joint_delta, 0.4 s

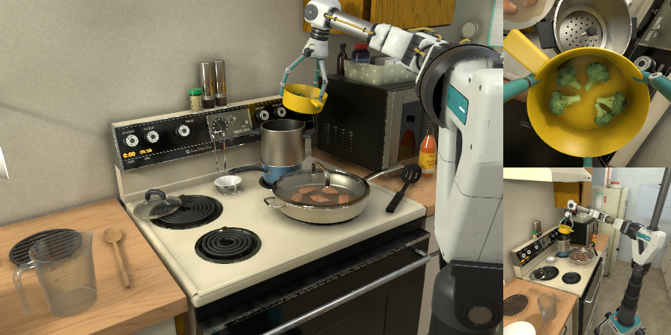R joints 109 96 -88 75 82 -94 23, 354 -848 281, 23 -10 -97, 67 -70 24, 143, tips 0 -76 200, 67 40 200, -68 40 200. Torso joints 482. Base. Camera 201 616 601, 22 -90 -37, -97 -22 -4

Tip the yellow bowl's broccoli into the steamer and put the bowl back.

R500536497639526633743485t500521502i468485502m533483502 B500500500
